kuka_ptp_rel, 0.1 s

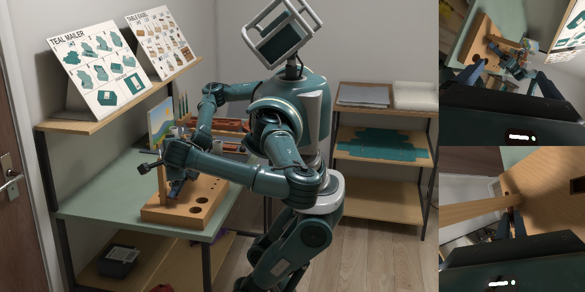R joints 83 -3 -104 99 -134 47 126, 371 221 85, 29 62 -73, 1 -77 -64, 11. L joints 99 119 -89 122 -37 66 -154, 309 357 273, 44 -75 -49, 24 -43 87, 110. Torso joints 371. Base. Camera -198 1459 835, 28 -87 -39, -95 -30 -3

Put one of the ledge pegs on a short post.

R: PTP_REL {A1 -0.06, A2 0.08, A3 -0.02, A4 -0.11, A5 0.04, A6 -0.13, A7 -0.17}
R: GRIP(0.0)
